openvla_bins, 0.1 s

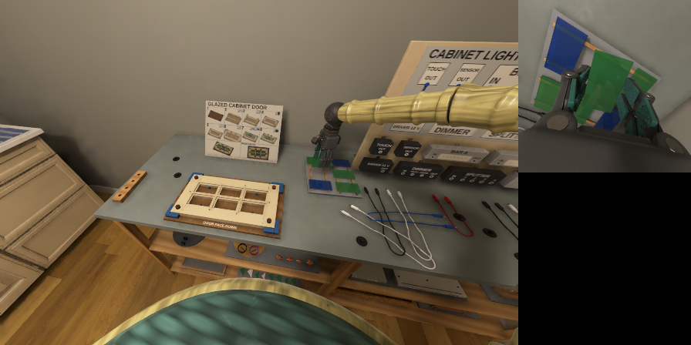R 301 -61 832, 0 73 68, -10 -68 73, 57. Base. Camera 618, 0 -73 -68

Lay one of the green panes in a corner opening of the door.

128 128 128 128 128 128 105 128 128 128
